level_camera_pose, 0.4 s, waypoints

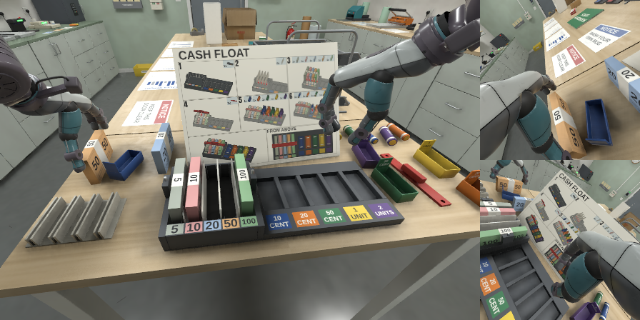R 205 214 363, 1 100 1, -60 0 80, 30, tips 21 33 153, 30 83 155, 6 83 154. L -367 296 432, -1 100 2, 24 2 -97, 119, tips 21 30 142, 30 -146 143, 6 -146 144. Base. Head -7 39. Camera 367, 0 62 78, 100 0 0
R551554341501600501440500580030t500500500i500500500m500500500 L408574358499600502524502403119t500500500i500500500m500500500 B500500500 E500500

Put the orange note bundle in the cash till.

L408575358499600502523502403119t500493505i499508505m500507505
